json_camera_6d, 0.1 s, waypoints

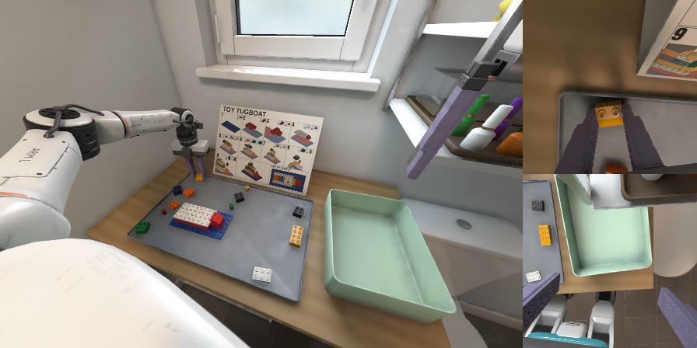R 281 15 223, 0 77 64, 85 34 -40, 128. L -266 9 751, 0 77 64, 100 6 -8, 30. Base. Head 31 40. Camera 514, 0 -77 -64
{"right": {"position": [0.281, 0.015, 0.223], "rotation": [0.522, -0.549, 0.653, 0.853, 0.336, -0.399], "gripper": 0.128}, "left": {"position": [-0.266, 0.009, 0.751], "rotation": [0.099, -0.639, 0.763, 0.995, 0.061, -0.078], "gripper": 0.030}, "base": [0.000, 0.000, 0.000], "head": [0.549, 0.699]}

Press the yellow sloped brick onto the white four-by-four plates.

{"right": {"position": [0.281, 0.015, 0.223], "rotation": [0.522, -0.549, 0.653, 0.853, 0.336, -0.399], "gripper": 0.128}, "left": {"position": [-0.263, 0.004, 0.738], "rotation": [0.109, -0.637, 0.763, 0.994, 0.071, -0.083], "gripper": 0.018}, "base": [0.000, 0.000, 0.000], "head": [0.546, 0.699]}
